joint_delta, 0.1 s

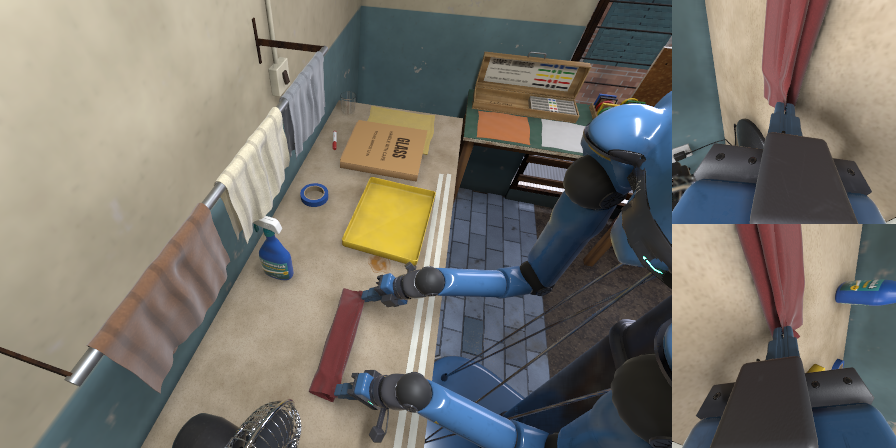R joints -22 -10 115 -19 -63 -63, 509 -110 885, 72 -2 -69, 69 -3 72, 2. L joints -7 -12 117 -4 -59 -84, 517 175 884, 72 -2 -69, -69 2 -72, 3. Torso joints 691. Base. Camera 449 448 1845, 18 -64 -75, -97 -26 -1

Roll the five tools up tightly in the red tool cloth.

R495494494495510510503 L500494494499512502503 B500500500
